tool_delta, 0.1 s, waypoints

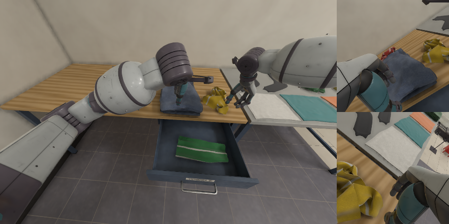R 380 427 505, -33 94 0, 94 33 4, 45, tips 22 25 153, 30 90 155, 6 91 154. L 50 326 432, 1 99 14, -10 14 -99, 50, tips 21 -22 153, 30 -93 155, 6 -93 155. Base. Head 5 45. Camera 1328, 0 71 71, 100 0 0

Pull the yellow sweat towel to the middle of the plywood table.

R505501507503503507501t500500500i500500500m500500500 L500500501499500500499t500499500i500500500m500501500 B499500500
